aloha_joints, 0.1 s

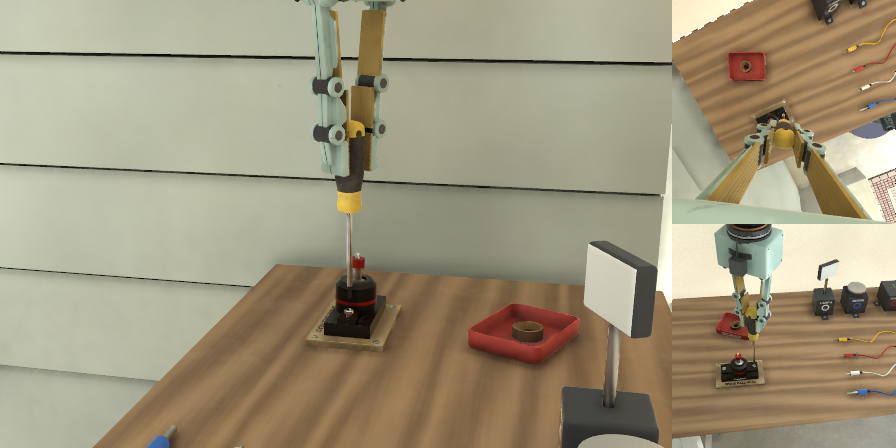R joints 33 35 98 0 47 -90, 688 -426 1074, 0 0 -100, -84 54 0, 30. Torso joints 161. Camera -237 -620 1234, 94 21 -25, 22 -98 0
[0.574, 0.607, 1.708, 0.000, 0.827, -1.572, 0.17, 0.161]

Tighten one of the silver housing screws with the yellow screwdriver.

[0.574, 0.609, 1.712, 0.000, 0.820, -1.823, 0.12, 0.161]
